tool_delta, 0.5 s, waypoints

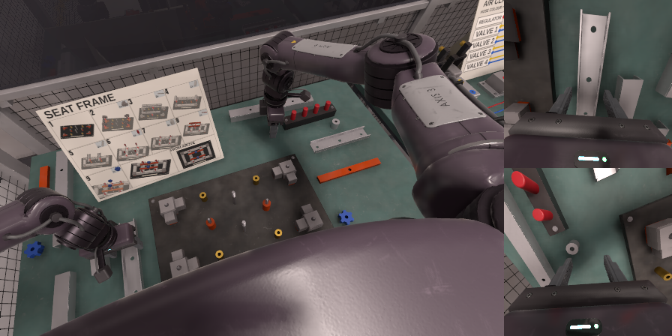R 68 651 533, -1 100 0, 6 0 -100, 59. L -342 690 139, -1 100 0, -94 0 -33, 59. Base. Head -20 60. Camera 706, 0 87 50, 100 0 0

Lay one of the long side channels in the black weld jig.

R500500500 L451543474500500499500 B500500500
